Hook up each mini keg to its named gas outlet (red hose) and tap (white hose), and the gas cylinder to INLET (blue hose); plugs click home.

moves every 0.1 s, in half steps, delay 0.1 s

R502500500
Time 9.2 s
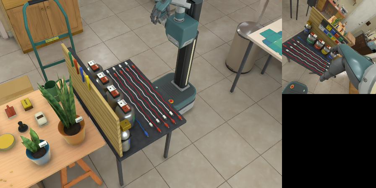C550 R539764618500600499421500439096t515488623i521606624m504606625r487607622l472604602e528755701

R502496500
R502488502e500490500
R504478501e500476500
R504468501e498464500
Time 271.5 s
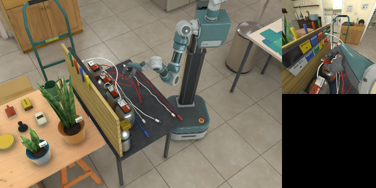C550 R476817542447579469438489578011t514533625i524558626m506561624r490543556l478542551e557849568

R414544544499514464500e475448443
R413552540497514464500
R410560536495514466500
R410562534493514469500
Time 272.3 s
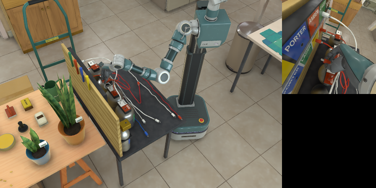C550 R443840554478593470456518588011t515533625i524558627m506560624r490543556l478542551e537832559

Rm500494498
hold
R500500502500500502500
hold
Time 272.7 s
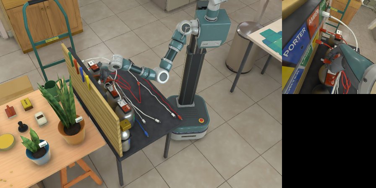C550 R443840554478593469456519588011t515533625i524558627m506561624r490543556l478542551e537832559

hold
hold
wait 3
R501498504
hold
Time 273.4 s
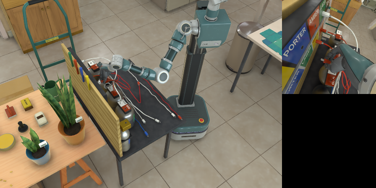C550 R443840554478593469456519588011t515533625i524558627m506561624r490543556l478542551e537832559

hold
hold
R487498492506496489500
R473498484513492478500
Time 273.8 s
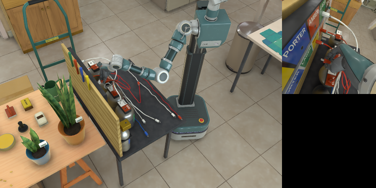C550 R442840554478593470456519588011t515533625i524558627m506561624r490543556l478542551e535830559

R465498481514492476500
R469498480513492478500
R473496484510494484500
R478496487505496491500
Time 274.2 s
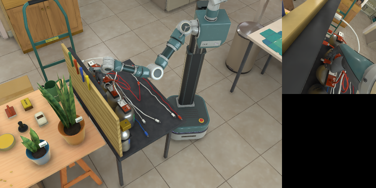C550 R436841550497598479454517587011t515533624i524558627m506561625r490543556l478542551e524819559

R487498494
hold
hold
hold
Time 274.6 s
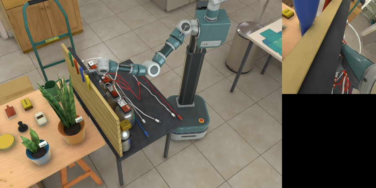C550 R433840548499598480453518587011t515533624i524558627m506561625r490543556l478542551e522816560

hold
hold
R498498498t502521492m499493497
R493496493
R491496493
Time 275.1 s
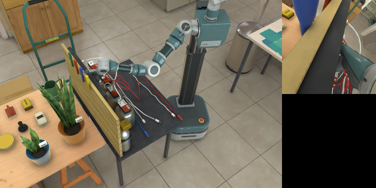C550 R433841548499598480453518587011t515533624i524558627m506561625r490543556l478542551e522816560

R491498495
hold
hold
hold
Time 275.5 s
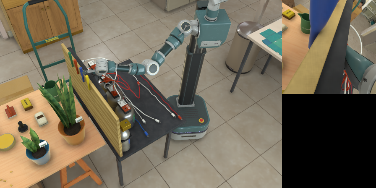C550 R431840546499598480453518587011t513533624i524557626m505561625r490543556l478542551e520814560

R497498494t507531487i497482492m500488494
R494496487t507534484i496481491m500486493
R496496484t507535484i495479491m500485493
R498496484
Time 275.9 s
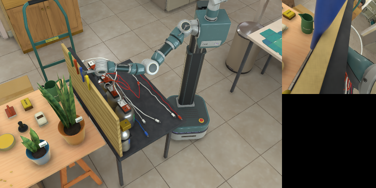C550 R430840545499598480454518587010t512534624i522558626m506561624r490543556l478542551e519811560

R497498490t509533485i498477490
R497502496i497475489
R499500504
R497500509i495478490
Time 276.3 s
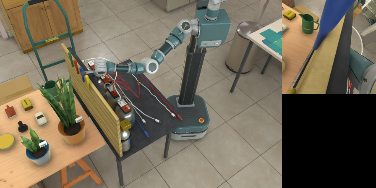C550 R430840544499598480454517587010t513534624i525559627m506561625r490543556l478542551e518811560

R497498509
R499498504
hold
Rt508534484
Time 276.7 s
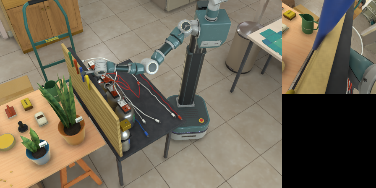C550 R430840545499598480453518587010t513534624i525558626m506560624r490543556l478542551e519812560

Rt506527489i496484493m499489495
Rt502509497i499494498m500496498
Rt500499500i500501500m500501500
Rt500499500i500502500
Rt501500500i500503500m500502500
Rt501500500i500503500m500503500
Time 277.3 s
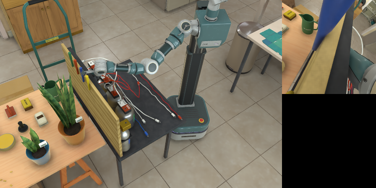C550 R429840545499598480453518587015t513530625i524559626m506561625r490543556l478542551e518812560

Rt501497499i500508500m500506500r500499501l500499501
Rt502497499i500509499r500500503
Ri500508499m500501500r500499504l501498505
Rt502499500m500499501r500499503l501499504
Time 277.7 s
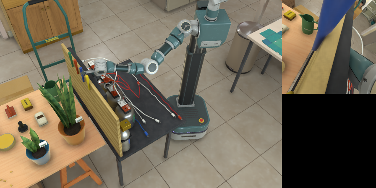C550 R429840545499598479453518587023t514528624i524565626m506566625r490543557l478541551e518812560

Rt502501500m500501501r500498507l501499507
R504498501t501507499i500496500m500499500r500498505l501500504
R504496499t501510498i499494499m500498498r500500499l500500499
Rr500500497l501500497
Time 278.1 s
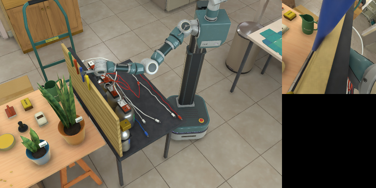C550 R429840545499598479453518587022t515529624i524567625m506566625r490540565l479539558e519812560

R505492503i500497499m500498499
R512482514t500506499i500498500r500500497l501501498
R526470526t500506499i500498500m500498500l500500498
R548470539t500500501i500500501m500500501r500501497l500500498
